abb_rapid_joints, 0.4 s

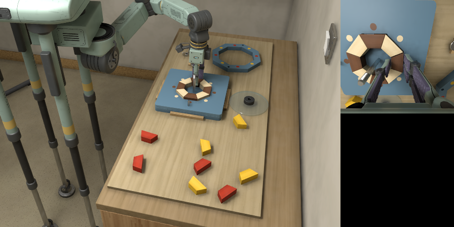R joints -74 100 72 126 71 98 132, 588 57 922, 0 0 -100, 13 99 0, 32. Torso joints 614. Base. Camera 616 -1156 1771, -8 76 -65, 99 11 0
MoveAbsJ [-73.6,100.3,72.4,125.8,71.3,97.9,132.4], vmax, fine, tool0;
g_MoveTo 32.0;
Set_torso [614.0];
Set_base [0.0,0.0,0.0];

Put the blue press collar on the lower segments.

MoveAbsJ [-73.5,100.9,71.3,125.3,70.2,98.6,132.5], vmax, fine, tool0;
g_MoveTo 43.6;
Set_base [-0.2,0.0,0.0];
